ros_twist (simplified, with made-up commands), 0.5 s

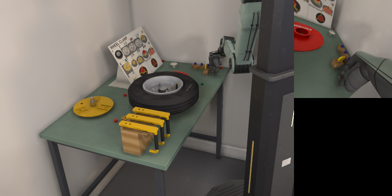R 652 -222 761, 0 1 -100, 99 -16 0, 4, tips 19 40 148, 21 73 150, 8 54 76, -14 51 68. Base. Camera -956 907 1647, 82 -33 -47, -42 -91 -8

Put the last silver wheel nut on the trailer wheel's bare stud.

twist: {linear: {x: -0.010, y: -0.002, z: 0.075}, angular: {x: -0.01, y: 0.01, z: 0.02}}
gripper: {position: 0.000}
thumb: {thumb_x: 0.000, thumb_y: 0.000, thumb_z: 0.000}
index: {index_x: 0.000, index_y: 0.000, index_z: 0.000}
middle: {middle_x: 0.000, middle_y: 0.000, middle_z: 0.000}
ring: {ring_x: 0.000, ring_y: 0.000, ring_z: 0.000}
cmd_vel: {linear: {x: 0.000, y: 0.000}, angular: {z: 0.000}}
